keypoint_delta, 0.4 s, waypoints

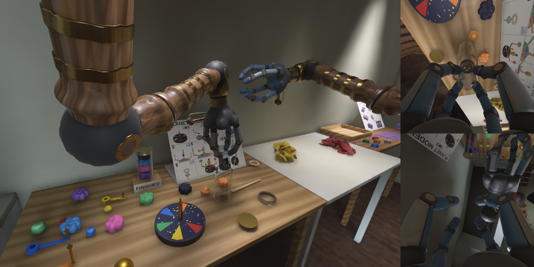R 188 62 770, -95 26 -15, -2 -56 -83, 59, tips 0 -39 179, 39 0 179, 0 39 179, -39 0 179. L 100 294 645, 17 98 7, -85 11 51, 37, tips 0 29 179, 29 0 179, 0 -27 178, -27 0 178. Base. Camera 516, 1 33 94, 100 -4 0

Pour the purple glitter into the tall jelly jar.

R501500500499498497499503504t500501501i500500500m500499500r500500500 L594516449404456551374504572t501486493i478500489m501519490r518502491 B500500500
